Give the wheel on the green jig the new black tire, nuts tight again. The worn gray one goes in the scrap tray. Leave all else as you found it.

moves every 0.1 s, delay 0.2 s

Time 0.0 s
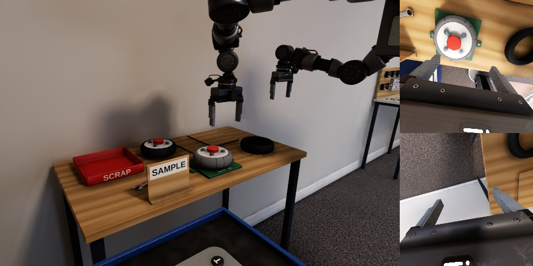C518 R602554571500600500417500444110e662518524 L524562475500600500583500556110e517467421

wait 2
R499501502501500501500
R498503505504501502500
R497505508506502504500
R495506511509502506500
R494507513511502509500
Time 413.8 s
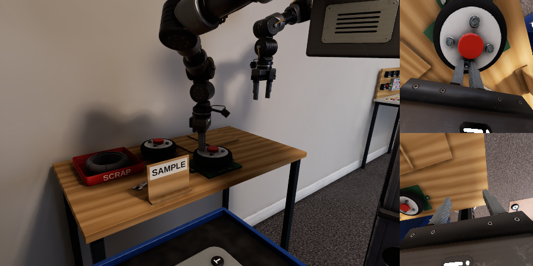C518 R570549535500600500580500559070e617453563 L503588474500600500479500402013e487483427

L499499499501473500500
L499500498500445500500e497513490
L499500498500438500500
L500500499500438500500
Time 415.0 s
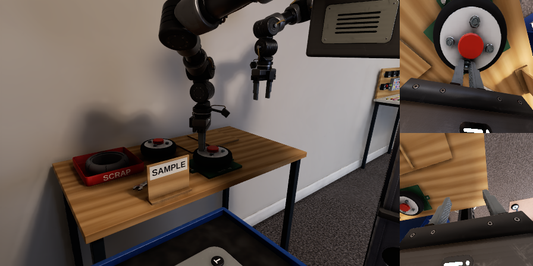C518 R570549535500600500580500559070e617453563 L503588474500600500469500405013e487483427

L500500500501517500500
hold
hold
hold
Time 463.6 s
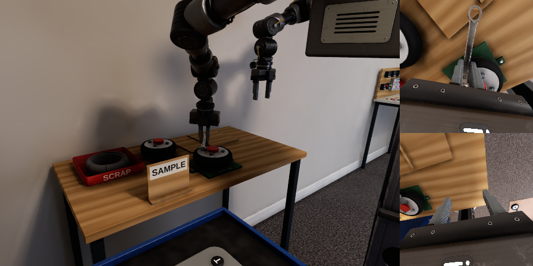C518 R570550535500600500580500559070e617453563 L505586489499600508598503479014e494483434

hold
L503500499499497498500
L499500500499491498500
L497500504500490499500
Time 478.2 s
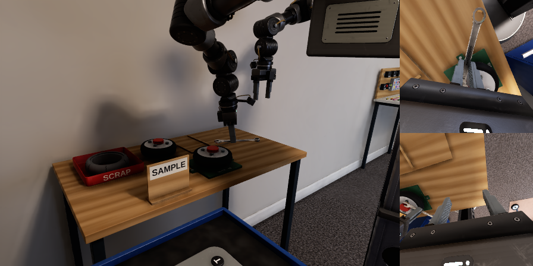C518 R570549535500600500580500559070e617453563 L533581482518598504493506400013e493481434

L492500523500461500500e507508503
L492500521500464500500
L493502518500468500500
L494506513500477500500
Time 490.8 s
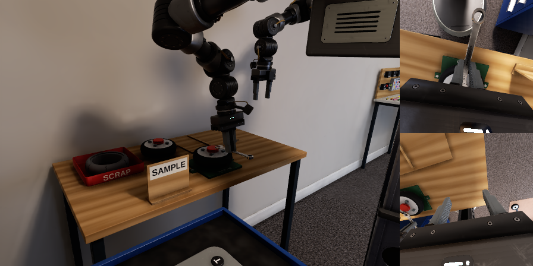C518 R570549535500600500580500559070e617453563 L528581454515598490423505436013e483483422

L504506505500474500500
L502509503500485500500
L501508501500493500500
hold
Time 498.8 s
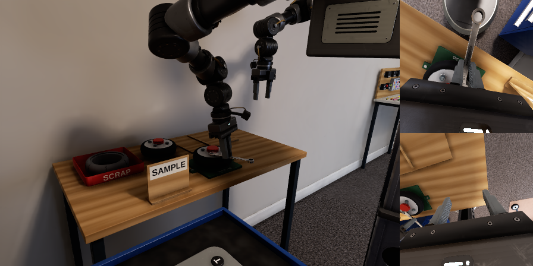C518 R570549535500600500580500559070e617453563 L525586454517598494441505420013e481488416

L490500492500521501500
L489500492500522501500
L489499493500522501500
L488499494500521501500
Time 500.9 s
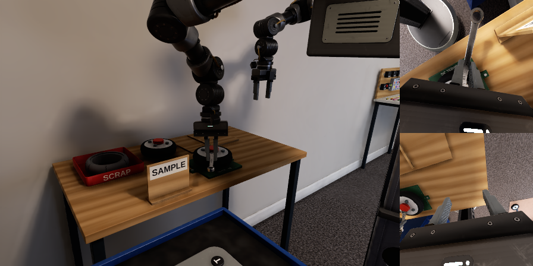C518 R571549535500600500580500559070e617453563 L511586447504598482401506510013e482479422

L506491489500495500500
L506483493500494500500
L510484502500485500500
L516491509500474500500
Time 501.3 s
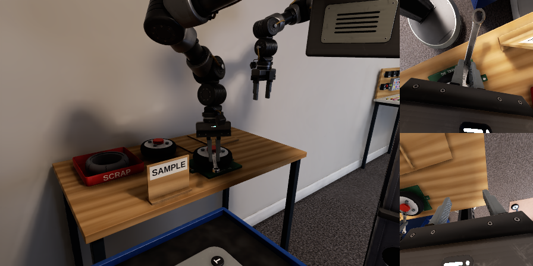C518 R570550535500600500580500559070e617453563 L513585444505598483400505499013e480479419

L521497515500465500500
L522499516500462500500
L522500515500461499500
L520500513500462499500
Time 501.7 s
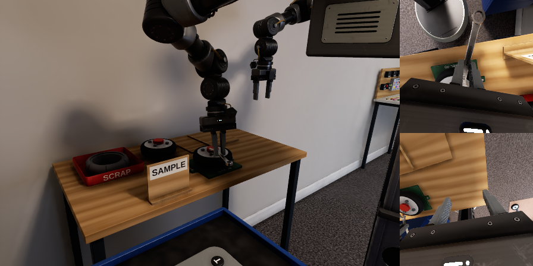C518 R570549535500600500580500559070e617453563 L519581447510598485405505470013e479480418

L519501512500463500500
L516501511500467500500
L512506509500477500500
L506509505500487500500
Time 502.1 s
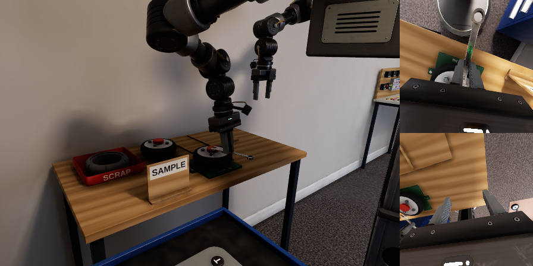C518 R570549535500600500580500559070e617453563 L527581452516598492432505427013e481486417

L503508502500495500500
hold
hold
hold
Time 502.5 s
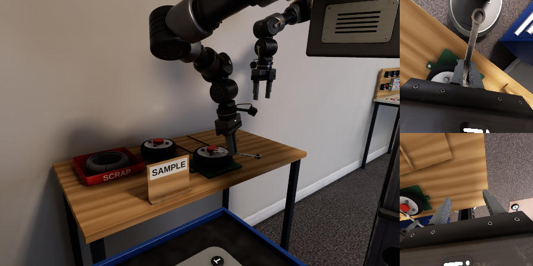C518 R570549535500600500580500559070e617453563 L530584455518598495450505413013e482490416

L499504499500501500500
L498508498500502500500
L495508499500502500500e500500500
L492503501
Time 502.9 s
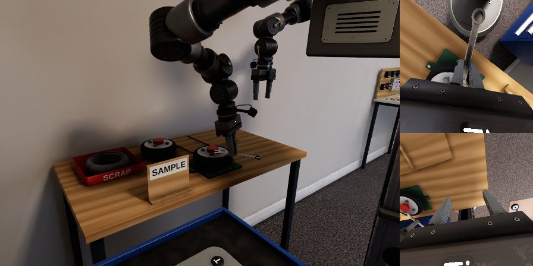C518 R570549535500600500580500559070e617453563 L530585455518598495450505414013e482490416

L490499503
L490499502
L494500502
L497500501
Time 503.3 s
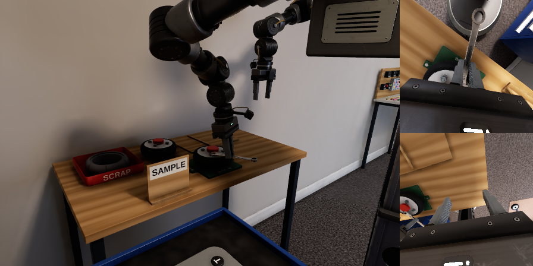C518 R570549535500600500580500559070e617453563 L527586455518598495449505414013e482490416

hold
hold
L497500496500508500500
L495500493500515500500
L493500491500520500500
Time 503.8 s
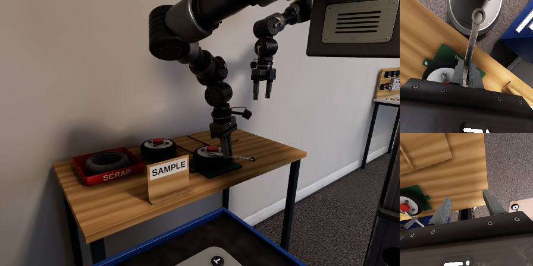C518 R570549535500600500580500559070e617453563 L526586455518598495449505414013e482489416

L491500489500523501500
L489500489500524501500
L488500489500524501500
L488500490499524501500
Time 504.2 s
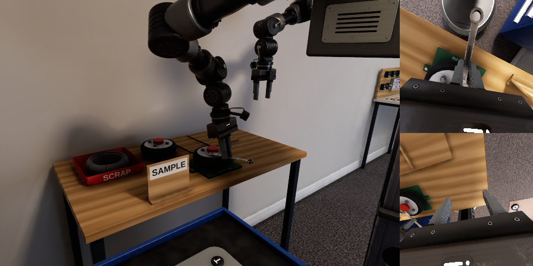C518 R571550535500600500580500559070e617453563 L525586454517598493435506424013e481488416

L487500491499524501500
L486500492500524502500
L486500493500523501500
L489500495500517502500
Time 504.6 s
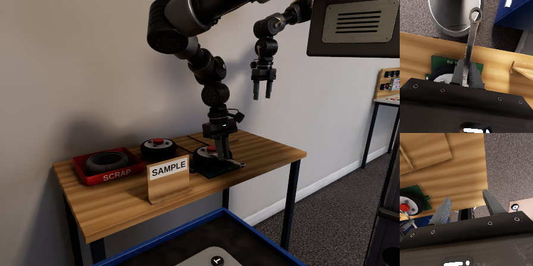C518 R571549535500600500580500559070e617453563 L522586451515598488417506445014e481485417

hold
hold
L498499500500496501500
L502499501500490501500
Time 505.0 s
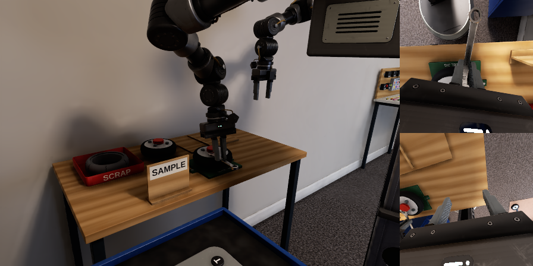C518 R571549535500600500580500559070e617453563 L519587449512598485407506464014e481484419

L507499498500489501500
L510498495500492500500
L510490493500495500500
L507479494e494486498
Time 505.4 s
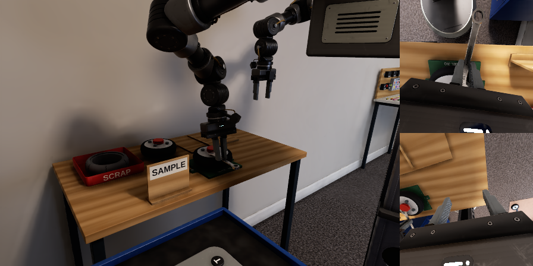C518 R570549535500600500580500559070e617453563 L520586449512598487410505456013e481484418

L504463496e491473500
L500453498500498500500e488466497
L489454498500489500500e484468487
L477463498500478500500e481474476
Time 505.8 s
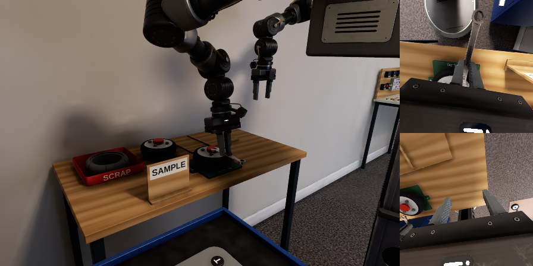C518 R570549535500600500580500559070e617453563 L523579447512598487413505452013e479480417

L467479497500468500500e480485467
L461492497501463500500
L458499496501460501500
L457500497500459502500
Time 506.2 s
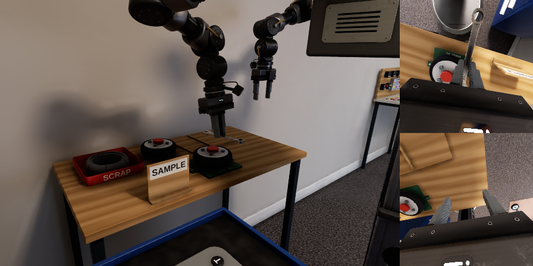C518 R570550535500600500580500559070e617453563 L516564446515599491427505432013e472470409

L458500497500459502500
L458500497500459502500
L458500496500460502500
L457500496499460501500
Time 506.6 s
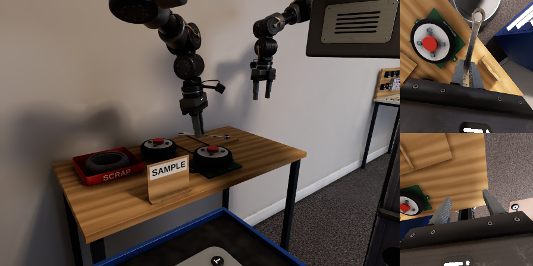C518 R570549535500600500580500559070e617453563 L499564445515599500474504404013e466470395

L457500496499460501500e496499480
L457500497499460502500e497499483
L457500497499459502500e498500485
L458501496499460501500e499504488
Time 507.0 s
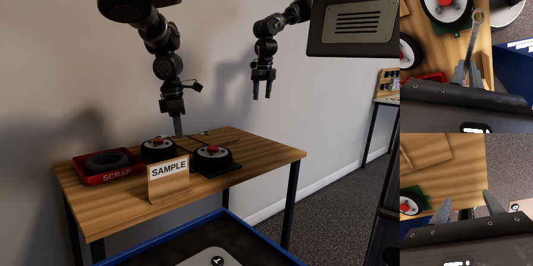C518 R570549535500600500580500559070e617453563 L482564444512599507527503404013e464471385

L463507496499465501500e500506492
L469516496499471501500e502512497
L479527497499480501500e503515503
L488532499500489501500e505520504
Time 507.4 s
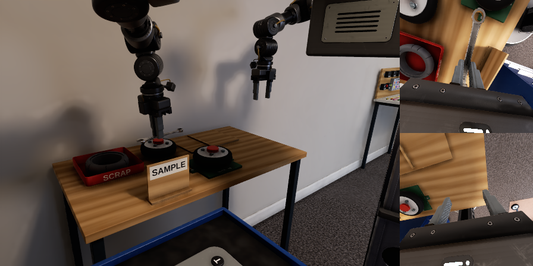C518 R570549535500600500580500559070e617453563 L466565442506599510572503431013e464472380

L496536500500495500500e506522507
L499535501e507522507
L500536500e508522508
L501537499e509523507
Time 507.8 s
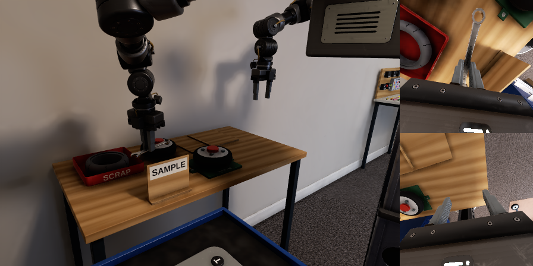C518 R570549535500600500580500559070e617453563 L460577442503599510584502446013e465479381

L500536499e509521509
L500536500
L500531501
L501524501
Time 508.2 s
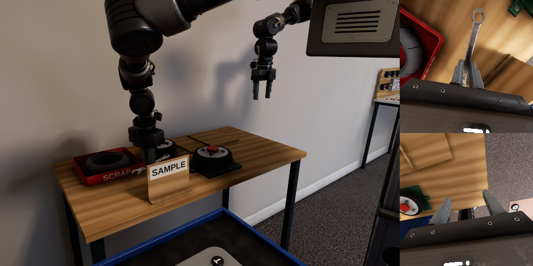C518 R570549535500600500580500559070e617453563 L460591441504599510584502447013e469488385

L500516500500500501500
L500510500
hold
hold
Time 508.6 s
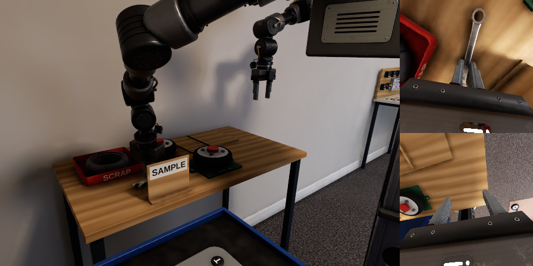C518 R570549535500600500580500559070e617453563 L460601442503599510584502446013e472494388

hold
L500500500500500500517
hold
hold
hold
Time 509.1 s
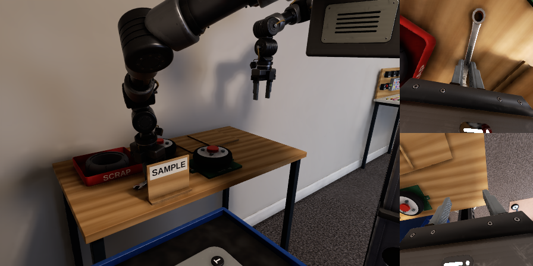C518 R570549535500600500580500559070e617453563 L460603442503599510584503446013e473495389

L501500499
hold
hold
hold
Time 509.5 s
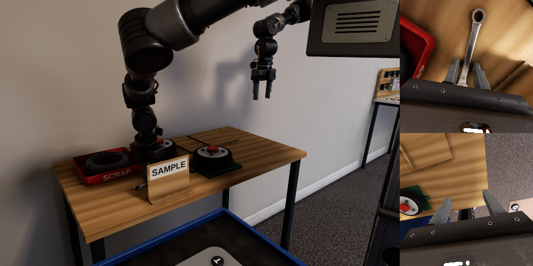C518 R570549535500600500580500559070e617453563 L460603442503599510584503446030e473495389

L500489500
L500478500
L499466500
L500461499499500500540
L500453499497500501500
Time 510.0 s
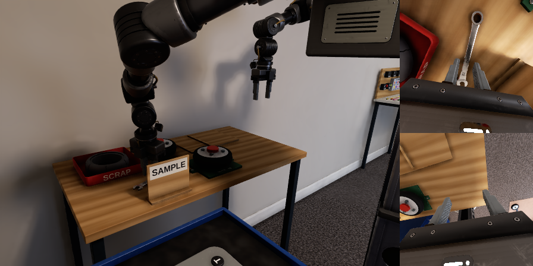C518 R570549535500600500580500559070e617453563 L460599442503599510584503446030e471493387

L500447499495500501500e489466499
L500444500494500501500e490462503
L500448499494500501500e492464506
L500458498495500501500e495473504
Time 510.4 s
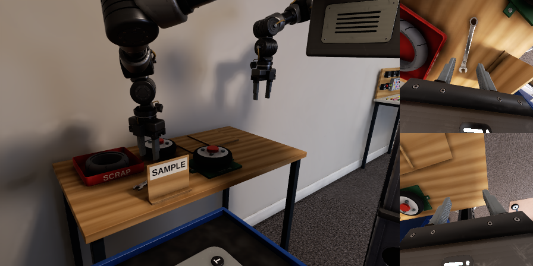C518 R570549535500600500580500559070e617453563 L460579441501600506584502446054e467482384

L499470498
L499484499498500500500
L500494499
hold
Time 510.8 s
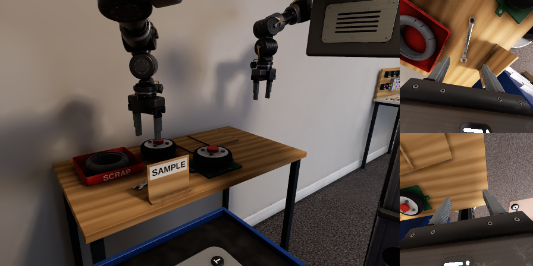C518 R570549535500600500580500559070e617453563 L460564441500600501584501446070e464471385

hold
hold
hold
L500500500
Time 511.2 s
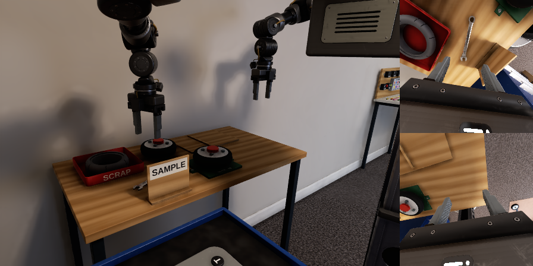C518 R570549535500600500580500559070e617453563 L460563441500600500584500446070e464470385

hold
hold
hold
hold
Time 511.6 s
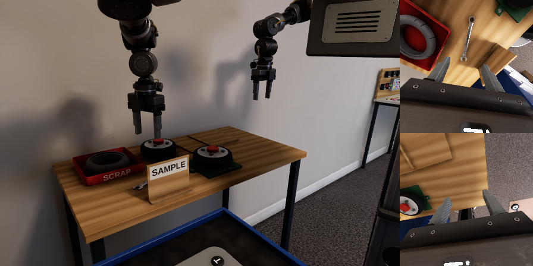C518 R570549535500600500580500559070e617453563 L460563441500600500584500446070e464470386

hold
hold
hold
hold
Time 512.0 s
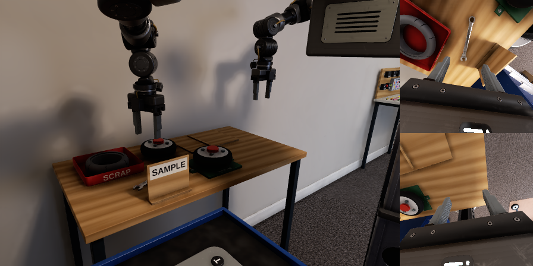C518 R570549535500600500580500559070e617453563 L460563441500600500584500446070e464470386

done
